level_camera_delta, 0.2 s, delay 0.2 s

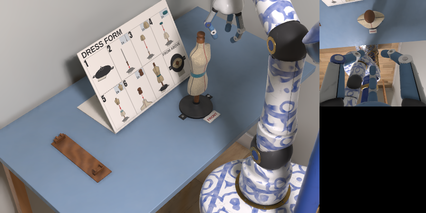R 196 923 1255, 0 100 -1, 98 0 20, 45, tips 0 -30 146, 26 15 147, -27 15 146. Base. Camera 1288, 0 70 72, 100 0 0

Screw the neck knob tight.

R513498488499500499499t500499500i500500500m499501500 B500500500
